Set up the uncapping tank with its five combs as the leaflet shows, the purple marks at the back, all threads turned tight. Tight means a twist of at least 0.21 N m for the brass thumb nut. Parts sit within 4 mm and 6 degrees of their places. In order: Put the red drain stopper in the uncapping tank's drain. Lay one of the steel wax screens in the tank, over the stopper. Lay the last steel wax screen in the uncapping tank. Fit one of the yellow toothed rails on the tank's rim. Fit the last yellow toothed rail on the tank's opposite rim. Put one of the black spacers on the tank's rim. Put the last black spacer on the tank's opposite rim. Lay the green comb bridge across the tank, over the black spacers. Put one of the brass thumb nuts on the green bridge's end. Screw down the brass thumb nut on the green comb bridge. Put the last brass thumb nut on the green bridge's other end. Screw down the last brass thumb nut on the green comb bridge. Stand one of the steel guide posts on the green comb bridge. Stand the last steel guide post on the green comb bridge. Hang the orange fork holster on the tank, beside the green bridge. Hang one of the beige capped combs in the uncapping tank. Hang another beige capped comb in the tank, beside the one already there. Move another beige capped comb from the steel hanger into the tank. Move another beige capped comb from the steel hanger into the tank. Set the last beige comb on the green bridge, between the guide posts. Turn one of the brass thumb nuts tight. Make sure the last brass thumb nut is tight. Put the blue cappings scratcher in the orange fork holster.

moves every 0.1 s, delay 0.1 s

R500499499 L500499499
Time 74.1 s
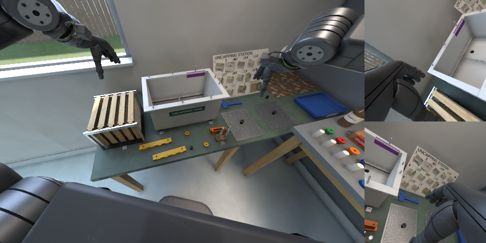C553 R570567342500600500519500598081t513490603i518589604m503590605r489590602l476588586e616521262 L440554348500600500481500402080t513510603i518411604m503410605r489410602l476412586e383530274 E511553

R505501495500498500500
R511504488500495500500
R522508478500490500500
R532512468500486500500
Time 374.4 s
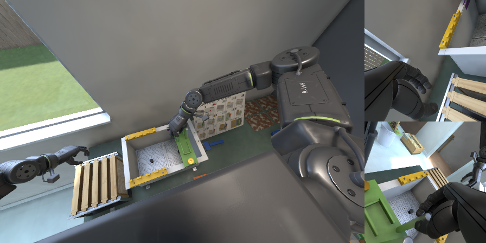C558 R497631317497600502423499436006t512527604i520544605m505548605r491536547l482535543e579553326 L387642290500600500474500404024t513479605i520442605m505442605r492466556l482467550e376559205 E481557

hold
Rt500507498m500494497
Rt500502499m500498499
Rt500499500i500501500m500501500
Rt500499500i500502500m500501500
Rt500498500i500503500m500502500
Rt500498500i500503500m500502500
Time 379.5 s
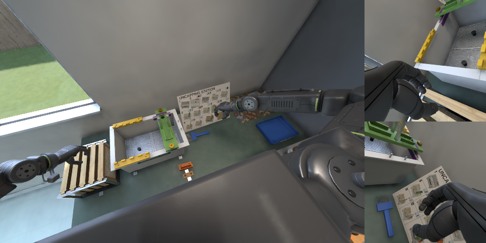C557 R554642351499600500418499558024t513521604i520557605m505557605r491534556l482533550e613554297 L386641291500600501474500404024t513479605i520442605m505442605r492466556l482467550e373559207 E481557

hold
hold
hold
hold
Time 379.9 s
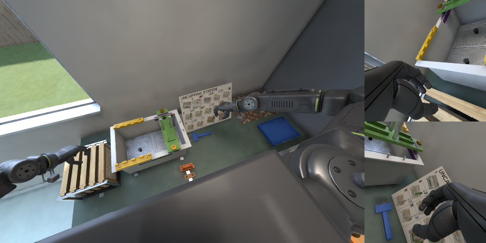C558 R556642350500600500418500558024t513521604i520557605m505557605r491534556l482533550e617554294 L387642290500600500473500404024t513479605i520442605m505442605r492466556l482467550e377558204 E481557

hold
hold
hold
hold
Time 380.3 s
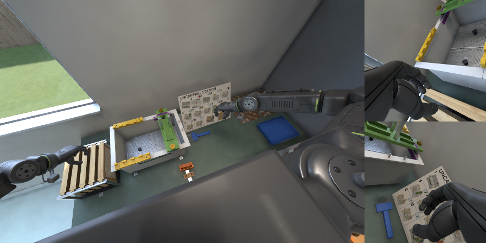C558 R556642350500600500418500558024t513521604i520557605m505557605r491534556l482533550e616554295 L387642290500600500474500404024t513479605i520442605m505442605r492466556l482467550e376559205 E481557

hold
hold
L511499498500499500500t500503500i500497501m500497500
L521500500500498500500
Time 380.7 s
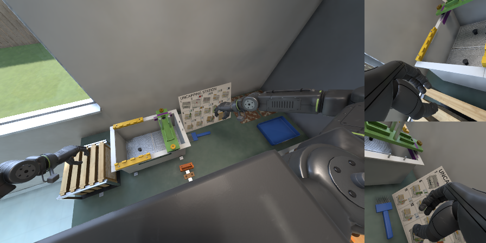C557 R556642350500600500418500558024t513521604i520557605m505557605r491534556l482533550e616554295 L388642290500600500474500403025t513480605i520442605m505442605r492466556l482467550e376558205 E481557

L537502500500497500500i500498500
L550502500500496500500
L560502499500495500500
L564501500500494500500
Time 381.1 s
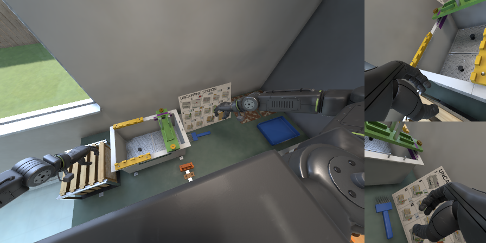C558 R556642350500600500418500558024t513521604i520557605m505557605r491534556l482533550e616554294 L404643290500600499478499402030t512482605i520440605m505439606r492466556l482467550e376561207 E481557

L565501500501493500500
L565501500501493500500
L565502500501493500500
L565502500501493500500
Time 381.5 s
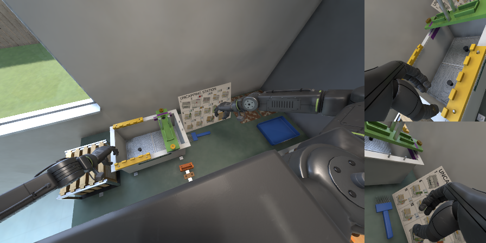C558 R556642350500600500418500558024t513521604i520557605m505557605r491534556l482533550e616554295 L427644290499600500486500401030t512482605i520440605m505439606r492466556l482467550e377572214 E481557

L565502500501494499500e517544535
L565502500500494499500
L565502500500494500500
L562501499500494500500
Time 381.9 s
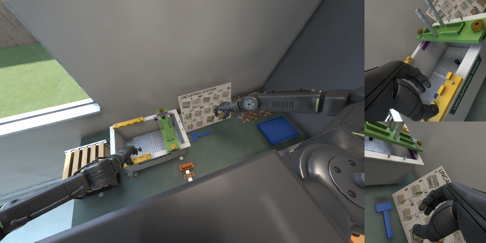C558 R556642350500600500418500558024t513521604i520557605m505557605r491534556l482533550e616554294 L450644291500600500494500400030t512482605i520440605m505439606r492466556l482467550e385589227 E481557

L548501499500495500500
L534500499e522518527
L525500499500499499500e508489546
L526499498500500497500e504460575
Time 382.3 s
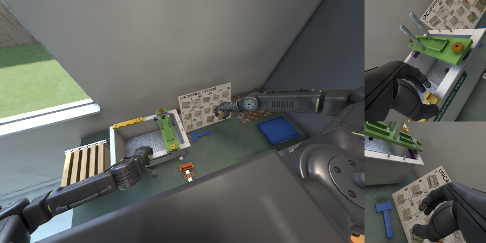C558 R556642350500600500418500558024t513521604i520557605m505557605r491534556l482533550e615554295 L465645291500600500499500400030t512482605i520440605m505439606r492466556l482467550e394597239 E481557

L524500498e514429605
L513501499499498501500e530414608
L505502500499497503500e541422588
L516502500499496503500e568433577
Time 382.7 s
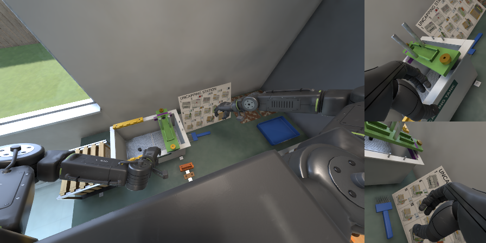C558 R556642350500600500418500558024t513521604i520557605m505557605r491534556l482533550e616554294 L473645291502600501500501400030t512482605i520440605m505439606r492466556l482467550e402573273 E481557

L536502498499495502500e598443570
L551505498499494501500e611458555
L558513499499493501500e605479533
L555524499499492501500e585506513
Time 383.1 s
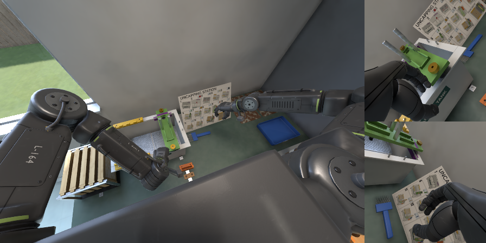C558 R556642350500600500418500558024t513521604i520557605m505557605r491534556l482533550e615554294 L488648291500600500507500400030t512482605i520440605m505439606r492466556l482467550e437558294 E481557

L546537499500492500500e563529500
L533548498500492499500e539547491
L520557498500493499500e517559484
L510561498500493499500e500567477
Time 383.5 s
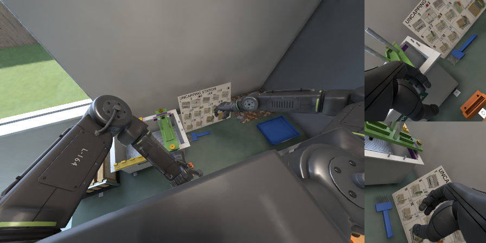C558 R555642350500600500418500558024t513521604i520557605m505557605r491534556l482533550e615554294 L501664291500600500517500401030t512482605i520440605m505439606r492466556l482467550e453572292 E481557

L503564498500494500500e491570469
L500564498500494500500e488569462
L498562498500495500500e489564457
L497554497501496500500e493554458
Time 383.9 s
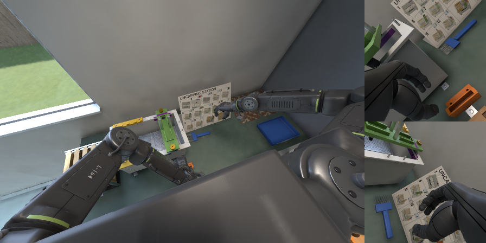C558 R556642350500600500418500558024t513521604i520557605m505557605r491534556l482533550e615554294 L503686292500600500525500403030t512482605i520440605m505439606r492466556l482467550e451596280 E481557

L496541497e496540465
L496526497501499500500e497524476
L497513498
L497505499
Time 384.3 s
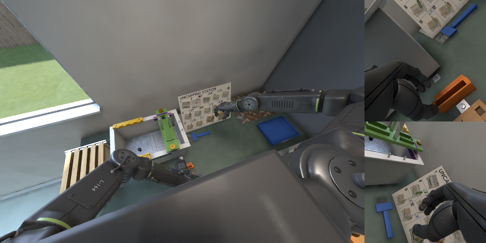C558 R556642350500600500418500558024t513521604i520557605m505557605r491534556l482533550e615554294 L503698291499600500527500404030t512482605i520440605m505439606r492466556l482467550e450606271 E481557

hold
hold
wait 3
L498500499
hold
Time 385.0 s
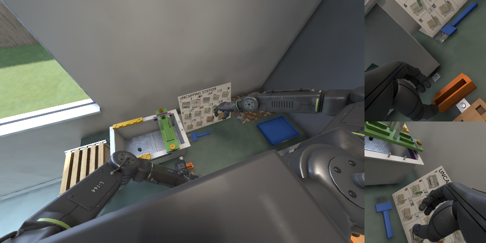C558 R556642350500600500418500558024t513521604i520557605m505557605r491534556l482533550e615554294 L502698291500600500527500404030t512482605i520440605m505439606r492466556l482467550e450607270 E481557

hold
L499499498
hold
hold
L499505499
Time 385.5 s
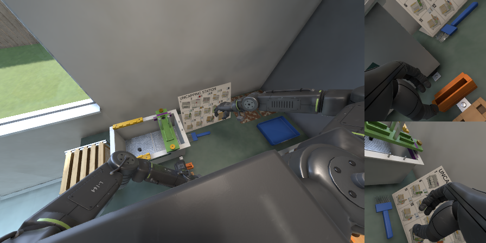C558 R556642350500600500418500558024t513521604i520557605m505557605r491534556l482533550e615554294 L502698291500600500527500404030t512482605i520440605m505439606r492466556l482467550e450607270 E481557

L499512500e502508491
L499518499499500500500e503514484
L499521499e504516480
L499520499e505514481
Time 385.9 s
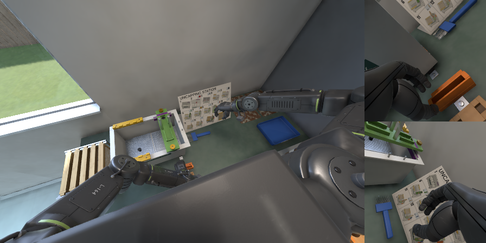C558 R556642350500600500418500558024t513521604i520557605m505557605r491534556l482533550e615554294 L502703291500600499527499404030t512482605i520440605m505439606r492466556l482467550e451611266 E481557

L498516498e506511485
L499510498
hold
hold
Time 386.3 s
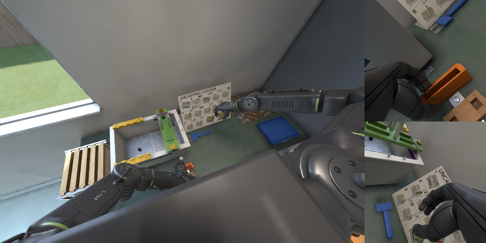C558 R556642350500600500418500558024t513521604i520557605m505557605r491534556l482533550e615554294 L502708291499600499527499404030t512482605i520440605m505439606r492466556l482467550e452613262 E481557

hold
Lt500496500i500503500m500503500
Lt500493500i500505500m500506500
hold
Lt500494500i500505500m500506500
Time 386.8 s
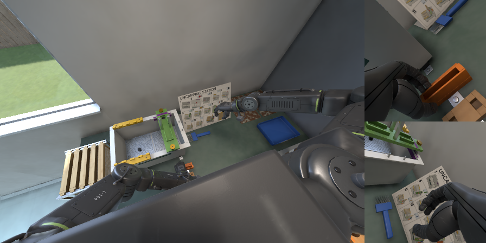C558 R556642350500600500418500558024t513521604i520557605m505557605r491534556l482533550e615554294 L502708291500600499527500404020t513477605i520444605m505444606r492466556l482467550e452613262 E481557

Lt500495500i500505500m500506500
Lt500495500i500505500m500506500
Lt500500499m500501500
Lt500493498i500502499m500503498r500500499
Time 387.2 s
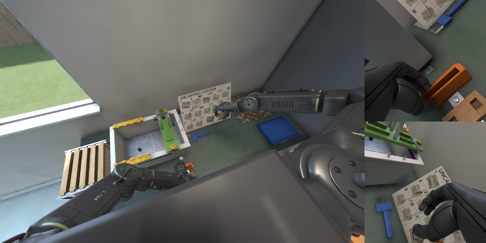C558 R556642350500600500418500558024t513521604i520557605m505557605r491534556l482533550e615554294 L502708291500600499527500404014t513475605i520448606m505448606r492466556l482467550e452613262 E481557

Lt501486496i499504498m500505497r500500498l500500498
Lt502482494i499506497m500507496r500500497l501500498
L499498499i499507498
L499493499m499508497r500500498l501500498e494501499
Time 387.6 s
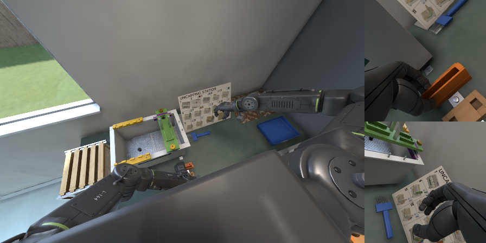C558 R556642350500600500418500558024t513521604i520557605m505557605r491534556l482533550e615554294 L502708291500600499527500404012t513472604i520447605m506448605r492466553l483467548e452613262 E481557

L499487499t501485495i499508498r500500498e488501498
L500484499t501486495r500500498l500500498e486501498
L500484499e488500499
L500488499r500500498l500500498
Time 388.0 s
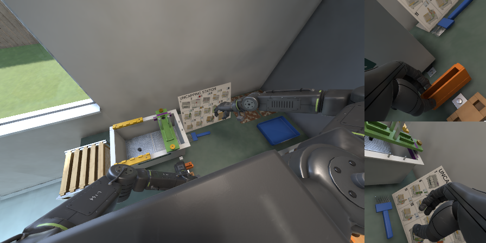C558 R556642350500600500418500558024t513521604i520557605m505557605r491534556l482533550e615554294 L502703291500600499527499404012t513472604i520447605m505448605r492467551l482467546e448614261 E481557

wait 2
Lt501485495m500508497r500499498l500499499
hold
L499498499
L499491499500503499500e492500500
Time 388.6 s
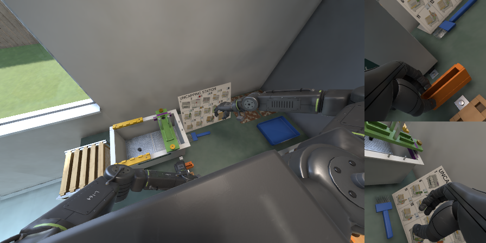C558 R556642350500600500418500558024t513521604i520557605m505557605r491534556l482533550e615554294 L502702291500600499527500404012t513473604i520447605m505448606r492466548l482466544e447614261 E481557

L499481499500506499500e482499499
L500465499500511499500r499499499l500499499e470498497
L500452499500515499500e463497495
L499443499500519499500e460495494
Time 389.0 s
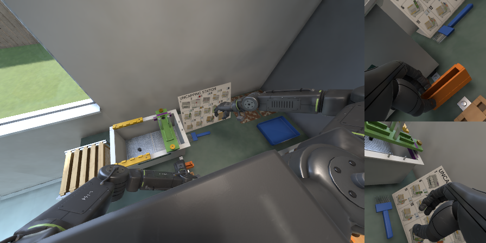C558 R555642350500600500418500558024t513521604i520557605m505557605r491534556l482533550e615554294 L502694291500600499518499402012t513473604i520447605m505448606r492465548l482466543e437613261 E481557

L499438500501520499500
L499436500501521499500
L499435500501521499500e471471522
L499436499500521499500e474464529
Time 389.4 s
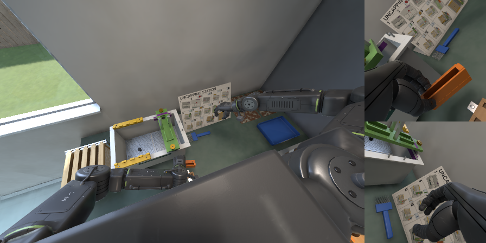C558 R556642350500600500418500558024t513521604i520557605m505557605r491534556l482533550e615554295 L502672291501600499494499400012t513473604i520447605m505448606r491465547l482465543e425607263 E481557

L499436499500521499500e477460530
L500436498499521499500e479459527
L499436499499521499500e481458524
L499438501500522500500e482456522
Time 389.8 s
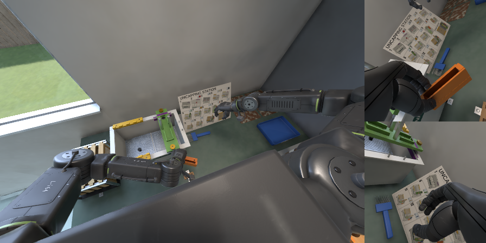C558 R556642350500600500418500558024t513521604i520557605m505557605r491534556l482533550e615554294 L502649291502600499469500405012t513473604i520447605m505448606r491465547l482465543e417593273 E481557

L498442505500522500500e482454519
L497451516500522499500e481452515
L495463528499522499500e482454511
L492477543499521499500e485462506
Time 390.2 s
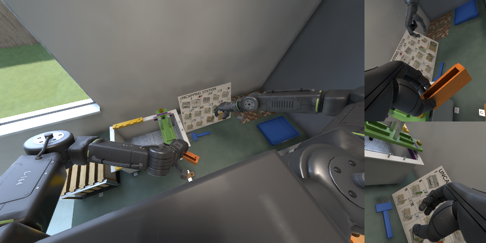C558 R556642350500600500418500558024t513521604i520557605m505557605r491534556l482533550e615554294 L501630295502600498444500417012t513473604i520447605m505448606r491465547l482465543e410576279 E481557

L491488553499521499500
L490495560500520498500
L490498562500520498500
L489499562501519498500
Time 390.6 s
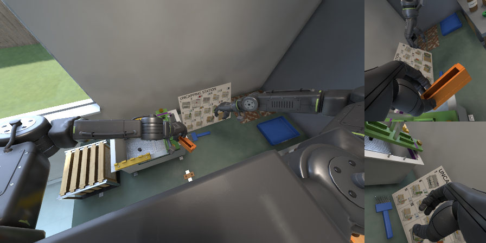C558 R556643350500600500418500558024t513521604i520557605m505557605r491534556l482533550e616554294 L498626314502600496424499434012t513473604i520447605m505448606r491465547l482465543e409565281 E481557

L489498563501519499500
L489499563501519499500
L490501561501519499500
L491515552501518498500
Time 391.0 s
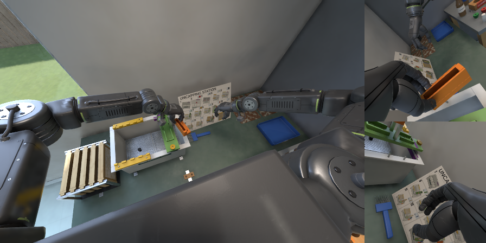C558 R556643350500600500418500558024t513521604i520557605m505557605r491534556l482533550e615554294 L494626337502600496411500454012t513473604i520447605m505448606r491465547l482465543e417563286 E481557

L493531539501515498500
L496545521500511499500t500485495i499508497r500499499
L498549507500507500500
L500543499
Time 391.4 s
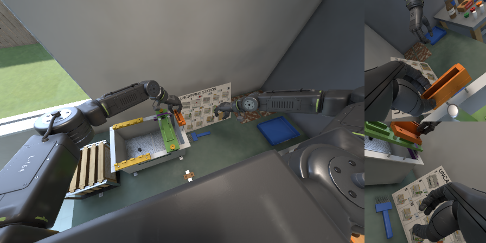C558 R556643350500600500418500558024t513521604i520557605m505557605r491534556l482533550e616554294 L492636351504600495405502470012t512473604i520448605m505448606r491464547l482465543e430576288 E481557

L499532496
L500517496
L499507497
hold
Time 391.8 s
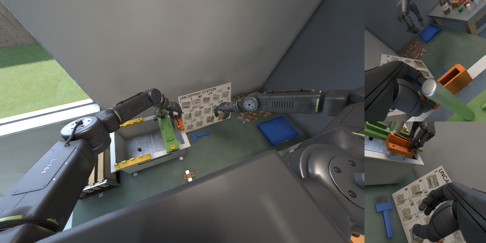C558 R556642350500600500418500558024t513521604i520557605m505557605r491534556l482533550e615554294 L492647351503600495404502472012t512473604i520448605m505448606r491464547l482465543e434581287 E481557

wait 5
L500498498
hold
hold
hold
